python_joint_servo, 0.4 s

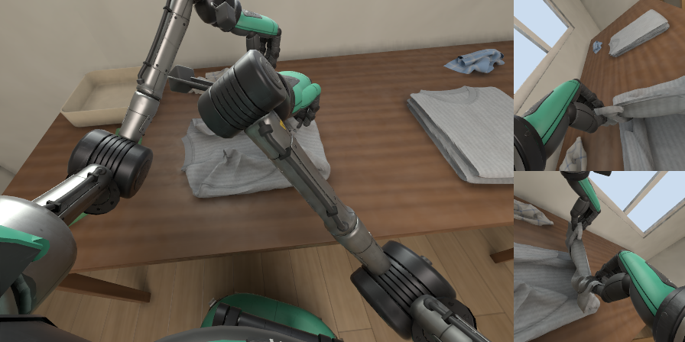R joints 45 -10 -53 113 -30 -116 48, 462 63 979, 29 -7 -95, 93 -21 30, 1, tips 14 34 124, 20 51 126, 2 50 126, -12 47 121, -28 48 109. L joints 62 21 -19 81 59 -85 -27, 639 133 980, 11 -14 -98, -61 77 -18, 1, tips 14 -32 124, 20 -49 125, 2 -48 125, -12 -47 122, -28 -49 110. Torso joints 211. Base. Head 15 45. Camera 148 22 1250, 56 18 -81, 26 -97 -4
right.servo_j([0.785, -0.180, -0.928, 1.977, -0.530, -2.019, 0.830])
right.gripper.move(0.001)
right.move_thumb(0.014, 0.034, 0.124)
right.move_index(0.020, 0.051, 0.126)
right.move_middle(0.002, 0.050, 0.126)
right.move_ring(-0.012, 0.047, 0.121)
right.move_little(-0.028, 0.048, 0.109)
left.servo_j([1.080, 0.369, -0.330, 1.422, 1.035, -1.475, -0.477])
left.gripper.move(0.001)
left.move_thumb(0.014, -0.032, 0.124)
left.move_index(0.020, -0.049, 0.125)
left.move_middle(0.002, -0.048, 0.125)
left.move_ring(-0.012, -0.047, 0.122)
left.move_little(-0.028, -0.049, 0.110)
torso.move(0.211)
base.move(0.000, 0.000, 0.000)
head.move(0.262, 0.784)

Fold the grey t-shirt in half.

right.servo_j([0.784, -0.178, -0.924, 1.979, -0.527, -2.017, 0.829])
right.gripper.move(0.000)
right.move_thumb(0.018, 0.063, 0.112)
right.move_index(0.019, 0.032, 0.117)
right.move_middle(0.005, 0.039, 0.121)
left.servo_j([1.083, 0.366, -0.333, 1.417, 1.032, -1.474, -0.477])
left.gripper.move(0.000)
left.move_thumb(0.018, -0.061, 0.112)
left.move_index(0.020, -0.033, 0.118)
left.move_middle(0.005, -0.039, 0.121)
left.move_ring(-0.012, -0.048, 0.122)
left.move_little(-0.028, -0.050, 0.109)
base.move(-0.020, 0.060, 0.000)
